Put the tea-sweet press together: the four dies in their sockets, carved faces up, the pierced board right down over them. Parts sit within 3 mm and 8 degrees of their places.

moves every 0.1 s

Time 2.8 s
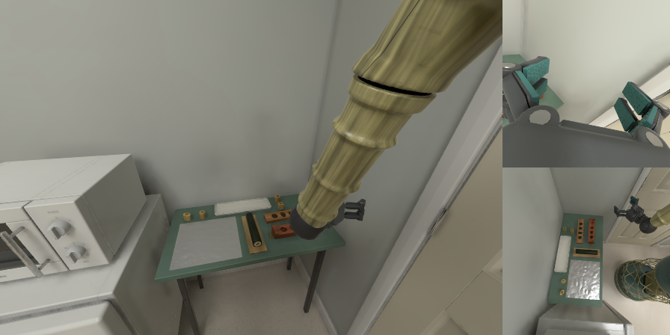C526 R579589368574522564567479429112e547465286 E501526

hold
B500500504
B500500515
B500500529
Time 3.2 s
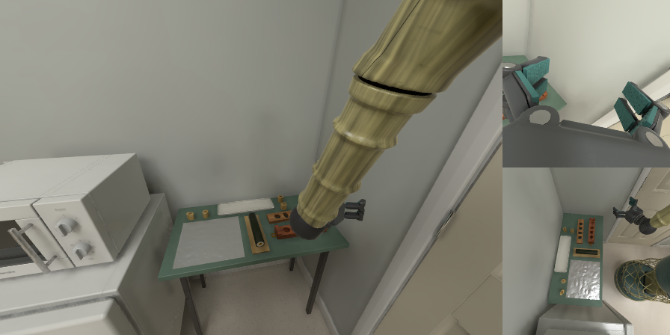C526 R579589368574522564567479429112e548465285 E501526

R498500501 B500500543
B500500555
R498500500 B500500564
R498499500 B500500569
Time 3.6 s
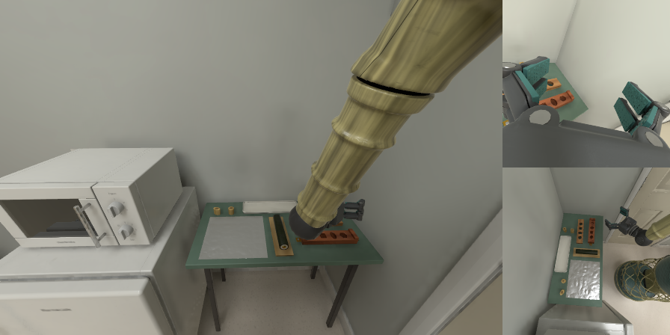C526 R578589368574522564567479429112e549465284 E501526

B500500572
B500500572
R500500500 B500500569
B500500562
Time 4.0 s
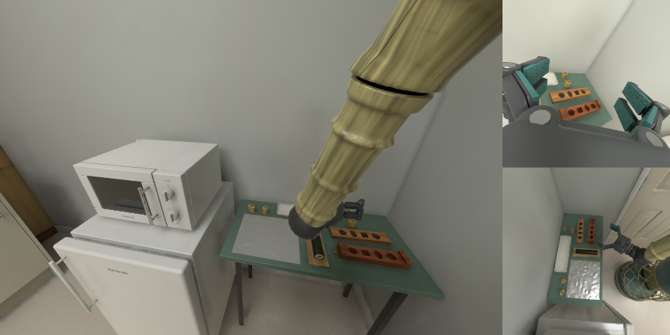C526 R578589368574522563567479429112e549465284 E501526

B500500552
R501500499 B500500541
B500500527
R501500499 B500500512
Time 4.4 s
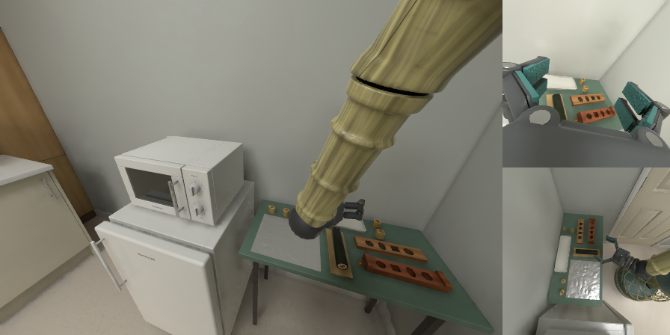C526 R578589368574522563567479429112e547465285 E501526

R502500499
hold
hold
R499499500
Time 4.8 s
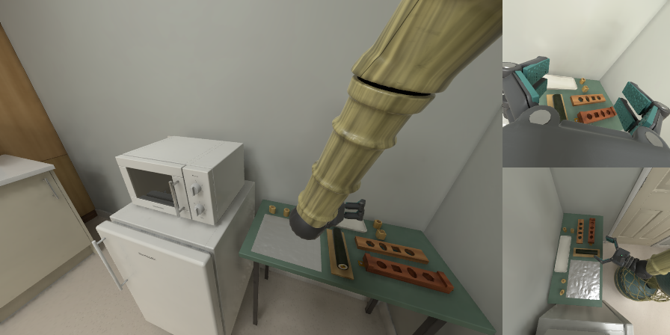C526 R579589368574522564567479429112e547465286 E501526

hold
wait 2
R500500500
hold
E499500
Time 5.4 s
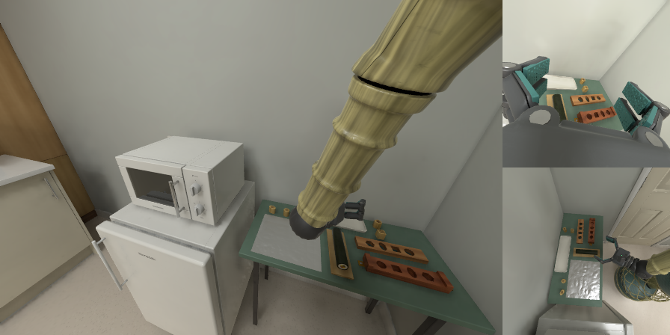C526 R579589368574522564567479429112e547465286 E501526

E486504
E458512
E426522
E403529
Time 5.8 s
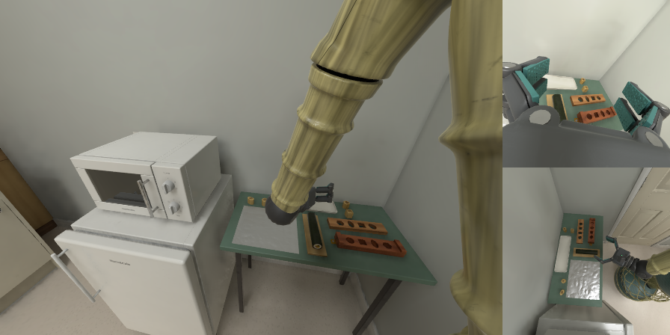C530 R550587381560522577580479444112e535464294 E490529

E399530
E416525
E447516
hold
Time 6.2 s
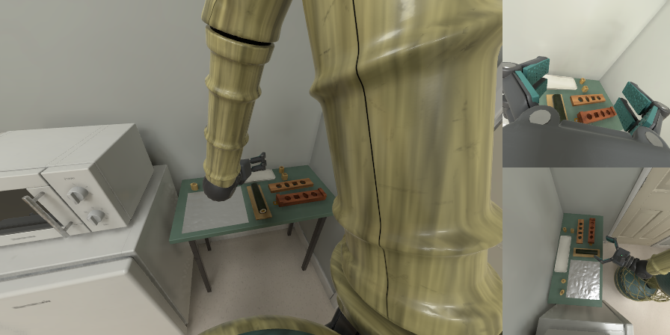C535 R496585389531522592594479474112e511462302 E470535

hold
hold
hold
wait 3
R498501501
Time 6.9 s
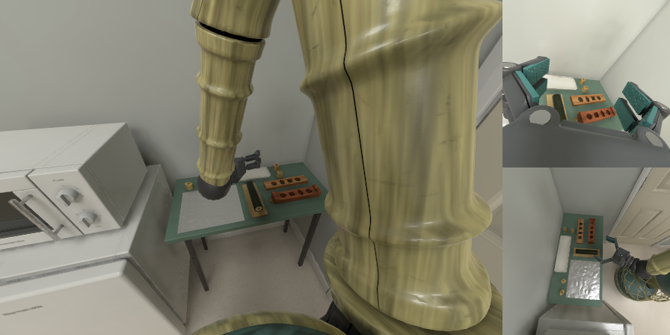C536 R493585389529522593595479475112e510461302 E469535

R496504504499499501500e498501502
R493507508497498501500e496502503
R490511512495498501500e494503505
R486514515494497502500e491505507
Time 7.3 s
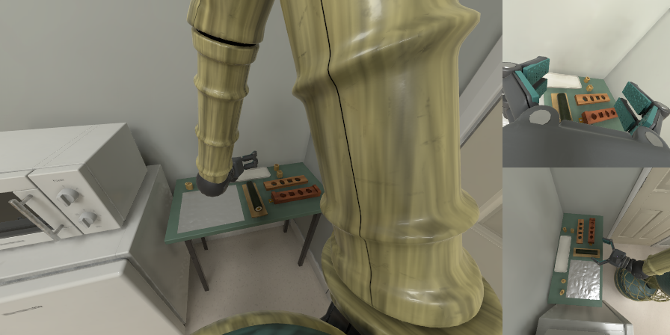C536 R490589393527527592595479479112e508463304 E469535

R482518518493496503500e489507509
R479521521492496503500e488508510
R477523524490495503500e487510511
R474525526489493504500e486511512
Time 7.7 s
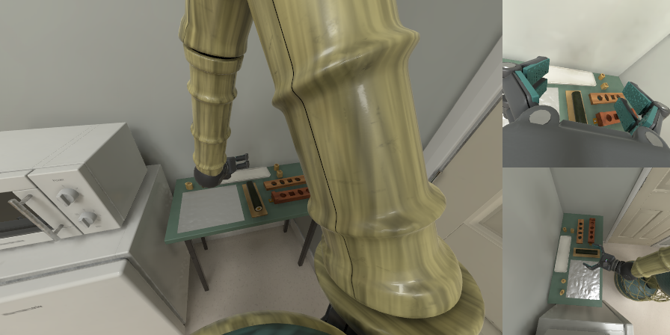C536 R480598403519540590597481488112e502467308 E469535

R472526527489492504500e484512513
R470527527488492503500e483514514
R469528527487491503500e483515515
R469528526487490503500e482516515
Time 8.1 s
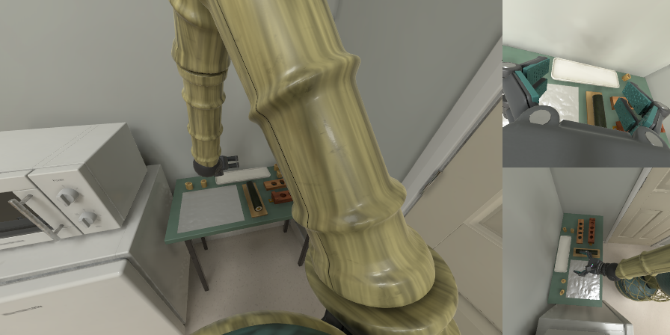C536 R467611415506557582599485503112e494473314 E469535

R469528524487489502500e482517516
R469527523486489502500e482518516
R470526521486489501500e482519515
R472525518486489500500e483520515
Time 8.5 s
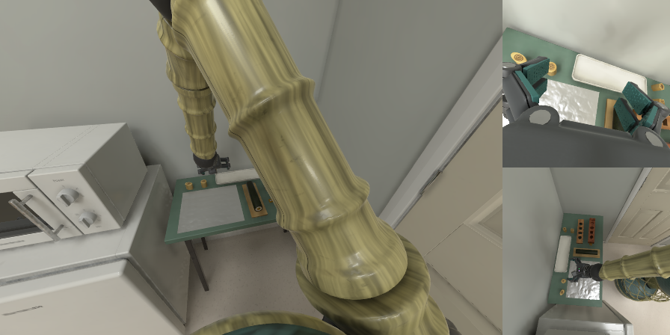C536 R454623425493572569597489522112e484481320 E469535

R474523516487489500500e485520515
R476521513487488500500e485520514
R478520510487489499500e486520513
R480518507488490499500e487519513
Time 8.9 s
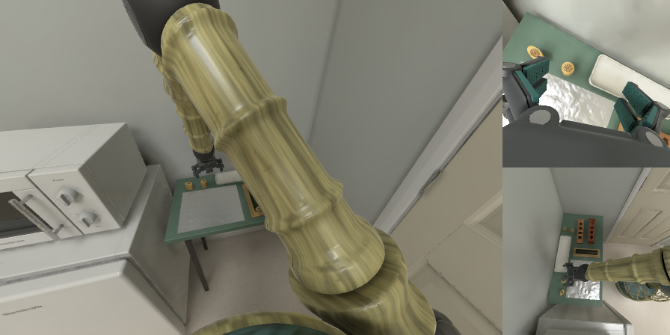C536 R444632431485584551592493539112e476491326 E469535

R483516506489490498500e488518511
R485513504490490498500e489517510
R488512502491492498500e490516508
R490510501492493498500e490515507
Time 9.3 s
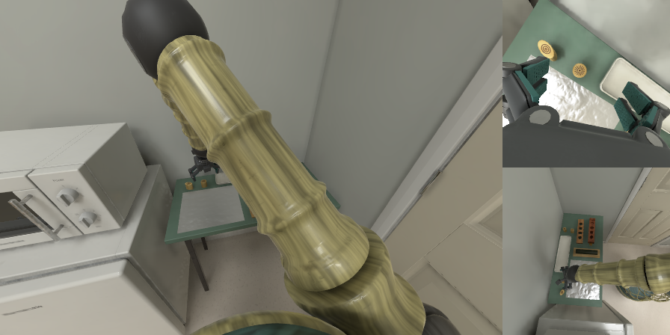C536 R438638432481591536586497552112e470498330 E469535

R492508500492493498500e491513505
R494506499494495498500e493510504
R495504499495496499500e495508503
R496503499497497499500e497506503
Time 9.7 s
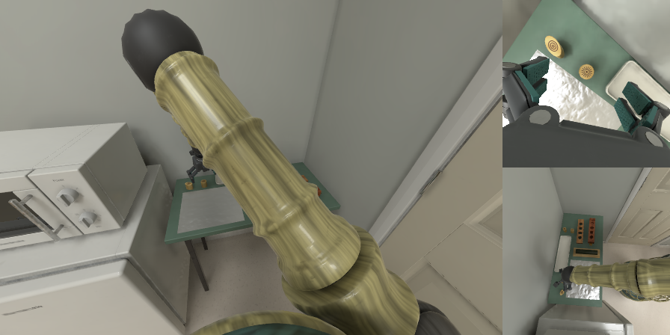C536 R435641432481595526581500558112e467503332 E469535

R498502500498499499500e498504502
Re499501501
R500499500
hold
hold
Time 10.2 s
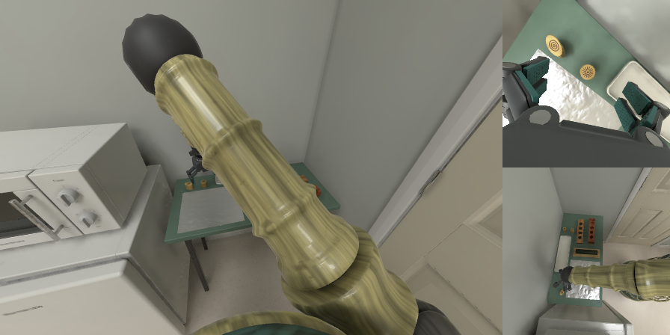C536 R435641432482595525581500559112e466505332 E469535

R500500500500499500460
R500500500500499500460
R500499500500500500460
R500499500500500500462
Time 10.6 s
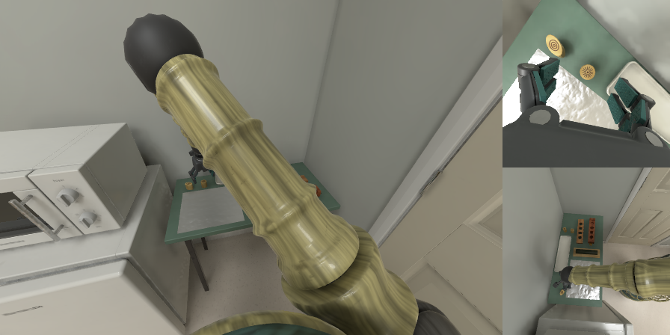C536 R435641432482595525581500559078e467505332 E469535

hold
hold
R500500499
R500503499500501500500
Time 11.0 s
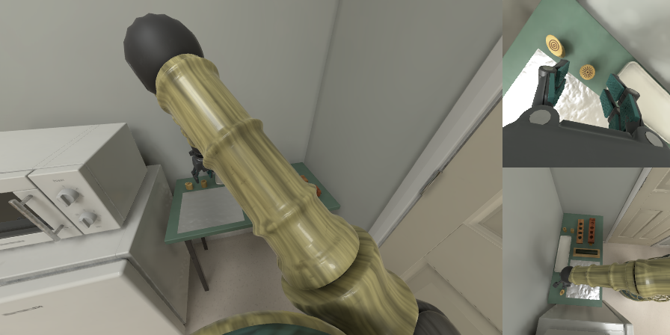C536 R435641432482595525580500559064e467504332 E469535

R500507500
R500513501500501500500
R500519502
R500522501501502500500
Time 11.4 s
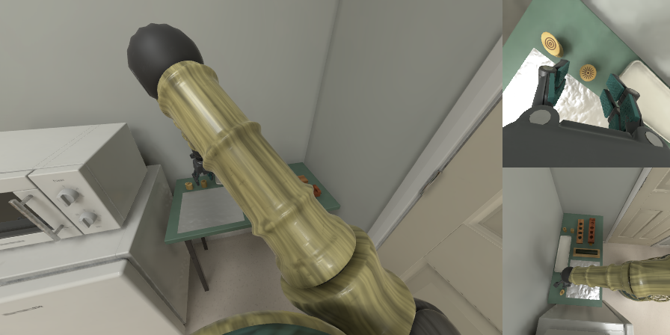C536 R435647432482595525581500558064e466508335 E469535

R500521501
R500517500500502500500
R500511500
R500506500
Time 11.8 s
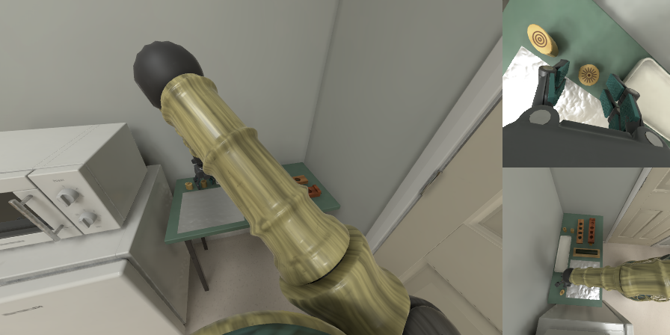C536 R435654433483595525583500556065e464512337 E469535

hold
hold
hold
R500499500500500500460
R500499500500500500460
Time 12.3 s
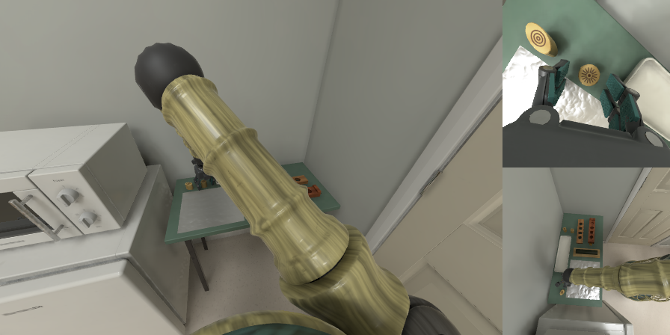C536 R435655433483595526583500556064e464513338 E469535

R500500500500500500460
R500500499500500500471
hold
hold
